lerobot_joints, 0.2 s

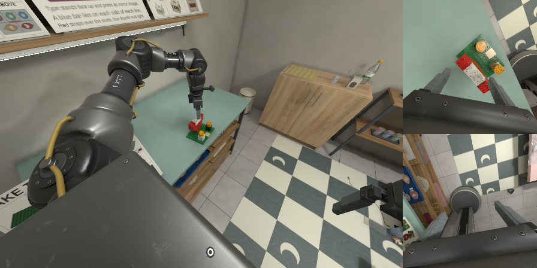R joints 125 30 -86 139 -78 36 -156, 347 -154 349, 0 0 -100, 0 -100 0, 110. L joints 106 48 -120 78 -72 10 -103, 584 491 152, 8 2 -100, -68 -73 -7, 86. Torso joints 748. Base. Head 40 47. Camera 112 75 645, 52 43 -74, 64 -77 1
{"right_j1.pos": 125.2, "right_j2.pos": 30.3, "right_j3.pos": -86.1, "right_j4.pos": 139.0, "right_j5.pos": -78.5, "right_j6.pos": 35.5, "right_j7.pos": -156.3, "right_grip.pos": 100, "left_j1.pos": 105.7, "left_j2.pos": 48.0, "left_j3.pos": -119.5, "left_j4.pos": 77.9, "left_j5.pos": -71.7, "left_j6.pos": 9.9, "left_j7.pos": -103.2, "left_grip.pos": 79, "t1.pos": 748.0, "forward.pos": 0.0, "left.pos": 0.0, "turn_left.pos": 0.0, "pan.pos": 40.0, "tilt.pos": 46.9}

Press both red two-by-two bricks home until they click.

{"right_j1.pos": 125.2, "right_j2.pos": 30.4, "right_j3.pos": -86.1, "right_j4.pos": 139.1, "right_j5.pos": -78.5, "right_j6.pos": 35.5, "right_j7.pos": -156.3, "right_grip.pos": 100, "left_j1.pos": 107.1, "left_j2.pos": 47.1, "left_j3.pos": -123.3, "left_j4.pos": 78.0, "left_j5.pos": -71.3, "left_j6.pos": 13.4, "left_j7.pos": -125.9, "left_grip.pos": 79, "t1.pos": 748.0, "forward.pos": 0.0, "left.pos": 0.0, "turn_left.pos": 0.0, "pan.pos": 40.0, "tilt.pos": 46.9}
